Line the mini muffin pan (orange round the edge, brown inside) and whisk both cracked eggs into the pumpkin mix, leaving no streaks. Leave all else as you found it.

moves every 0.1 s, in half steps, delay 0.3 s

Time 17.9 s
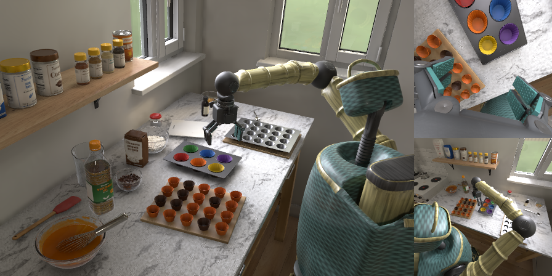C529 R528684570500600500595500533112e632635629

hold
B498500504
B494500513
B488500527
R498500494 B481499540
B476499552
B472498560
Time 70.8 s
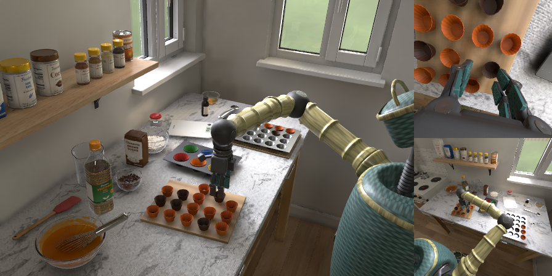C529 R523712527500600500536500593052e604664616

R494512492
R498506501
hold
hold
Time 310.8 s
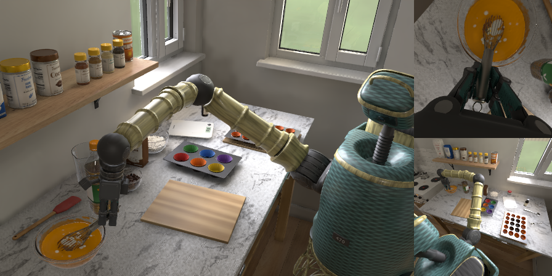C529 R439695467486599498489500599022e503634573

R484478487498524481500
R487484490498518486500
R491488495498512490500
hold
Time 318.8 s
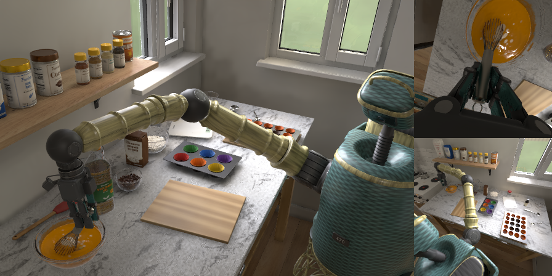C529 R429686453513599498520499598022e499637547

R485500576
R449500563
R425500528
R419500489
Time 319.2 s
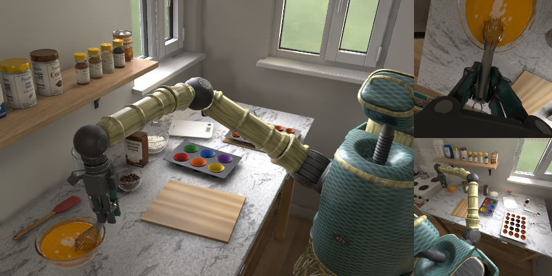C529 R442686462512599497520501598022e502633563

R440500447
R471502423
R515500419
R552500434
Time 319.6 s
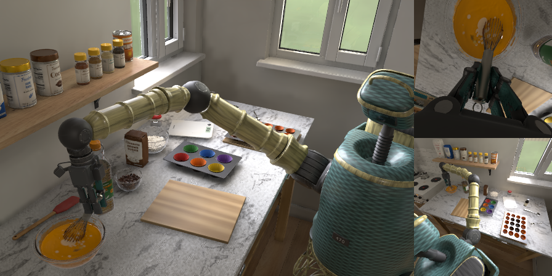C529 R428685468514599496520501598022e499637560

R577498476e513474531
R581496515e516472567
R562496552e513484586
R530498574e509498586
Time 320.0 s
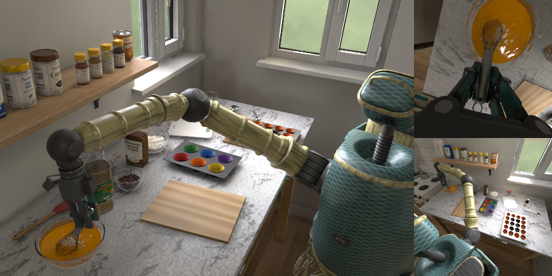C529 R429686453513599498520499598022e499637547

R485500576
R449500563
R425500528
R421498488
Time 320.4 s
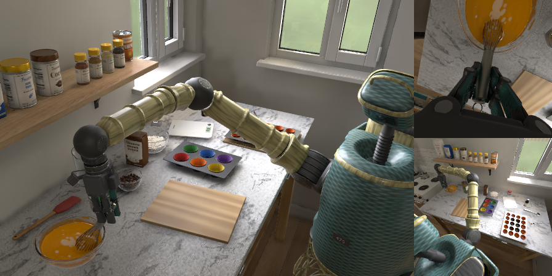C529 R442686462512599497520501598022e502633563

R440500447
R473502422
R516502421
R553500436
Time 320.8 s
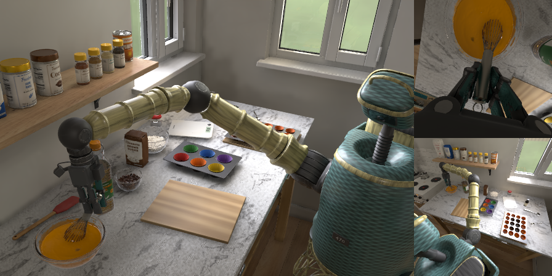C529 R428685468514599496520501598022e499637560

R576498474e515474530
R582496513e517472565
R562496552e513484586
R531496576
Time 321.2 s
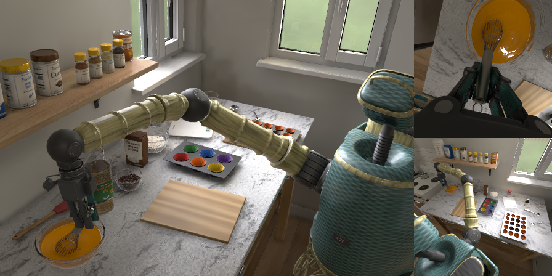C529 R427686454513599498520499598022e499637547

R486500578
R449500563
R425500528
R421498488
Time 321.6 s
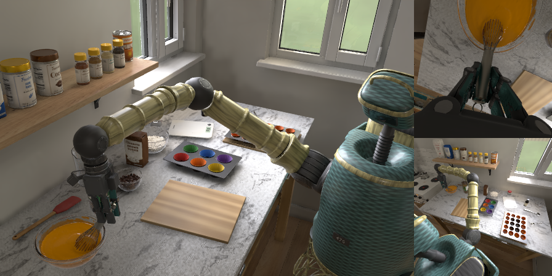C529 R442686462512599497520501598022e502633563

R447500449
R483502431
R526500460
R556496498
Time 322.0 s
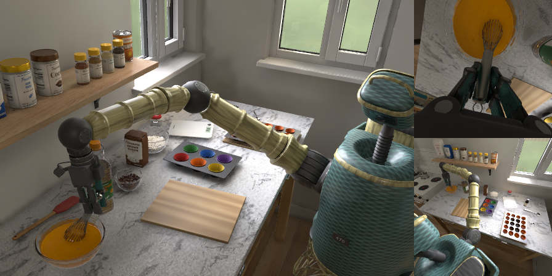C529 R428685468514599496520501598022e499637560

R546494515
R517498504
hold
R501500497
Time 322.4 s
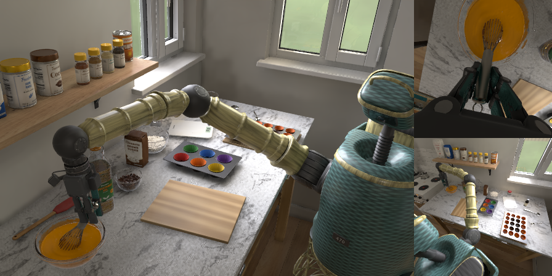C529 R431686461512599498520500598022e500636555

R502494506e504494500
R502496504
hold
hold
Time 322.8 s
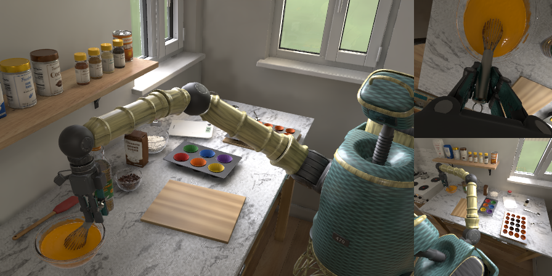C529 R433686461513599497520500598022e500636557

hold
R499498533
R491498560
R465498535
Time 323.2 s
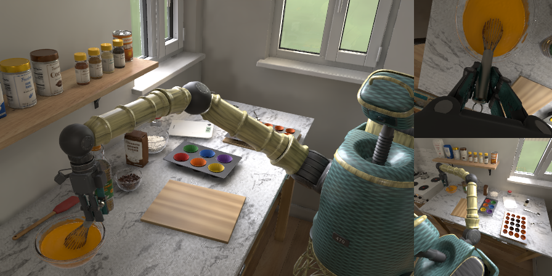C529 R433686461513599497520500598022e500635557

R443498479
R461502430
R498504414
R541500428
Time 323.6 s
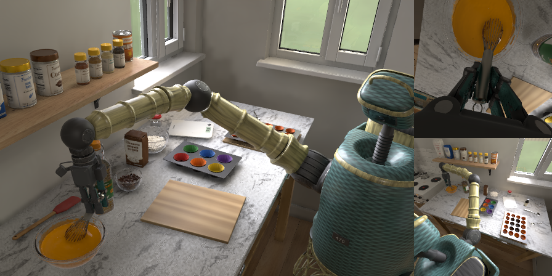C529 R429685469513599496520501598022e500637562

R569498457e512476508
R579498501e517470554
R576496535
R546496565
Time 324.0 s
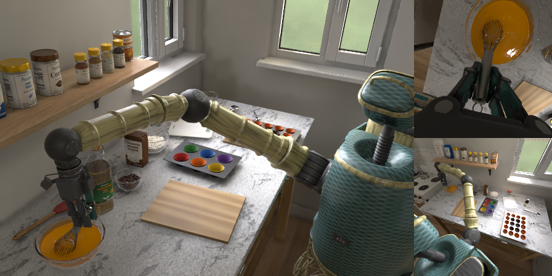C529 R428686454513599498520499598022e499638546

R506498580
R462502569
R432500545
R422500501
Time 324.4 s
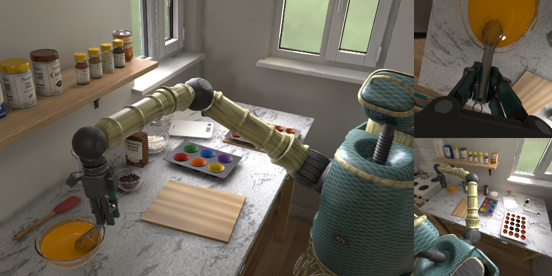C529 R442685460512599497520501598022e502633562

R430498463
R460500432
R497500416
R540500426e510484458
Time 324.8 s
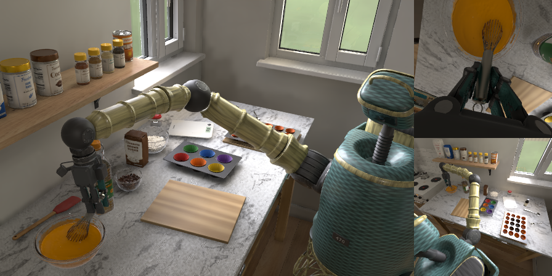C529 R429686469514599496520501598022e500637562

R571498452
R582496499
R575496537
R542498567
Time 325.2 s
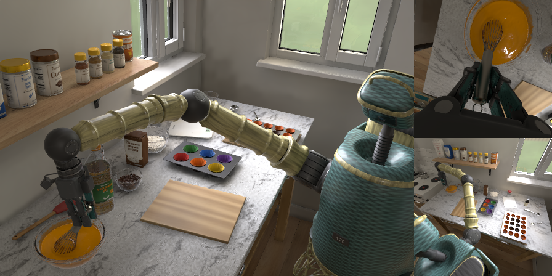C529 R427686454513599498520499598022e499637546

R504498581
R463500570
R432500545
R422500501
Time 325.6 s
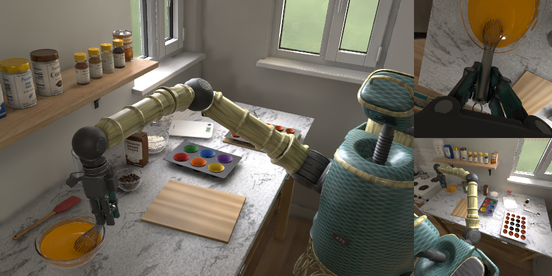C529 R442686460512599497520501598022e502633561

R428498464e486508412
R460500432
R497500418
R539498429
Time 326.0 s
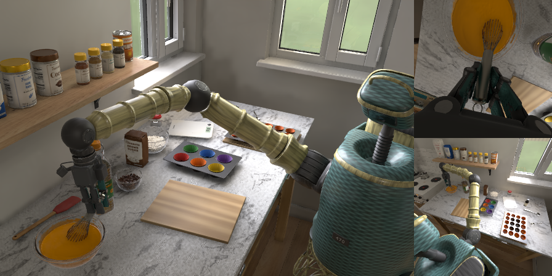C529 R429686469514599496520501598022e500637562

R570498455
R580496498
R574496536
R544496566e512490588
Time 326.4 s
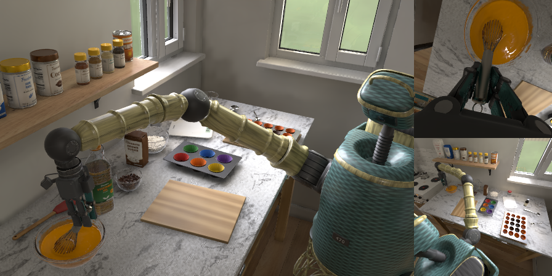C529 R426686456513599498520499598022e499637546

R506498580e509500577
R463500570
R432500545
R421500504
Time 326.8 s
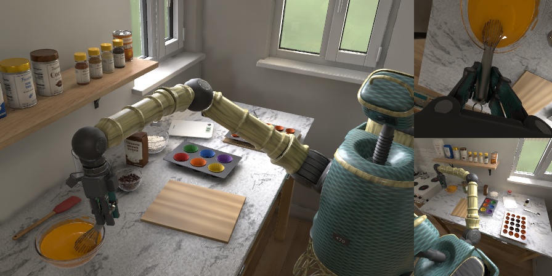C529 R441686458512599497520500598022e502633561

R428498464
R459500431
R497502416
R539500429
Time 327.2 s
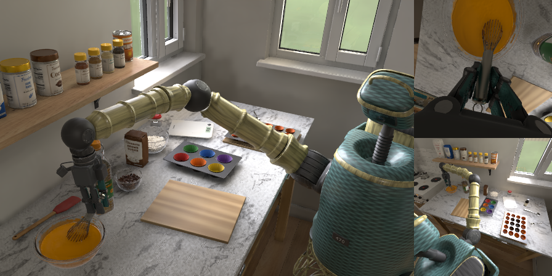C529 R429686469514599496520501598022e500637562

R570498455e515476509
R575496502
R562494537
R509496546
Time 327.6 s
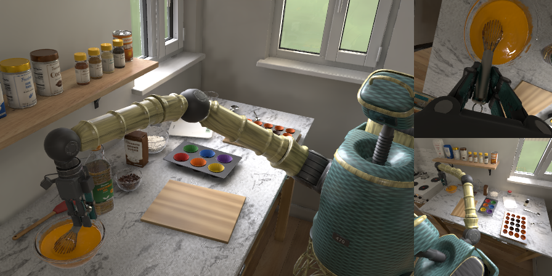C529 R428686454513599498520499598022e499637546

R461500536
R461502517
R486500508
hold
